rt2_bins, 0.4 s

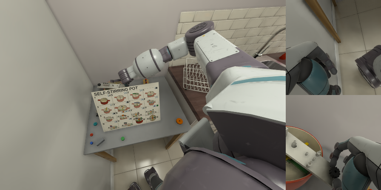R 691 -298 890, 4 -3 -100, 84 -53 4, 12, tips 15 35 133, 38 78 134, 9 56 87. L 80 221 561, -45 -1 -89, -89 0 45, 30, tips 21 -33 153, 30 -83 154, 6 -83 155. Base. Head -36 51. Camera 105 -45 1532, 51 -37 -78, -59 -81 0

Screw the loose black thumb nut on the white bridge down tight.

0 128 128 128 128 128 128 254 131 135 127 125 121 127 128 128 128 128 128 128 128 128 128 191 128 128 128 128 128 128 128 128 128 128 128 128 128 128
